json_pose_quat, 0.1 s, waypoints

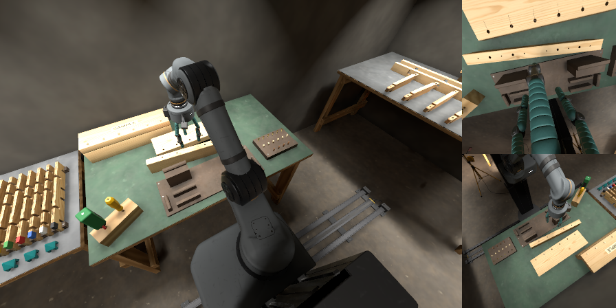R 633 23 227, -1 0 -100, 51 -86 -1, 80. Base. Camera 7 133 865, 55 -30 -78, -48 -88 0
{"arm": {"position": [0.633, 0.023, 0.227], "rotation": [0.002, -0.965, -0.263, 0.005], "gripper": 0.080}, "base": [0.000, 0.000, 0.000]}

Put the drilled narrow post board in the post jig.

{"arm": {"position": [0.666, 0.017, 0.183], "rotation": [0.000, -0.888, -0.460, -0.001]}}
